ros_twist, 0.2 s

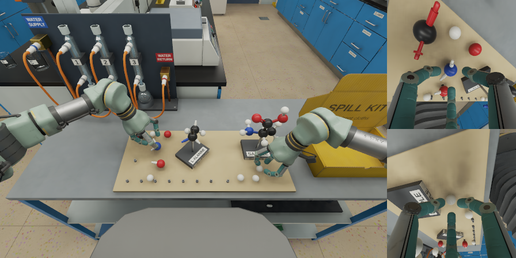R 441 -253 814, 7 28 -96, -72 68 15, 27, tips 0 -23 145, 18 11 145, -18 10 145. L 537 159 834, 0 -36 -93, 87 -46 18, 48, tips 0 32 146, 28 -16 146, -27 -16 147. Base. Head 0 48. Camera 105 0 1386, 66 0 -75, 0 -100 0

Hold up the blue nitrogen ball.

right_twist: {linear: {x: 0.004, y: 0.012, z: -0.066}, angular: {x: 0.01, y: 0.01, z: -0.01}}
right_gripper: {position: 0.021}
right_thumb: {thumb_x: 0.000, thumb_y: 0.006, thumb_z: -0.003}
right_index: {index_x: 0.000, index_y: 0.000, index_z: 0.000}
right_middle: {middle_x: -0.001, middle_y: 0.001, middle_z: 0.001}
left_twist: {linear: {x: -0.001, y: -0.018, z: -0.073}, angular: {x: 0.00, y: 0.00, z: -0.02}}
left_gripper: {position: 0.048}
left_thumb: {thumb_x: 0.000, thumb_y: 0.000, thumb_z: 0.000}
left_index: {index_x: 0.000, index_y: 0.000, index_z: 0.000}
left_middle: {middle_x: 0.000, middle_y: 0.000, middle_z: 0.000}
cmd_vel: {linear: {x: 0.000, y: 0.000}, angular: {z: 0.00}}
head: {pan: 0.00, tilt: 0.00}
